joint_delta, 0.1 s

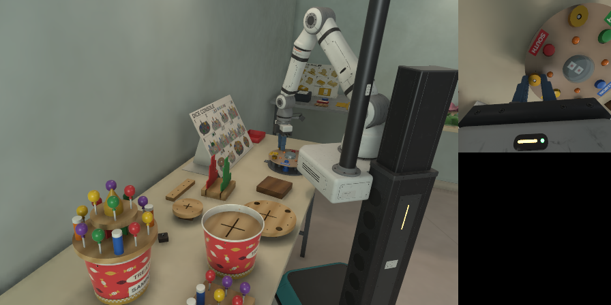R joints -20 39 126 -1 16 113, 447 140 67, -1 -1 -100, -100 3 1, 22. Torso joints 541. Base. Camera -899 778 642, 89 -25 -39, -25 -97 4

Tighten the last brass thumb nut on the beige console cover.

R503499501517498485510 B500500500
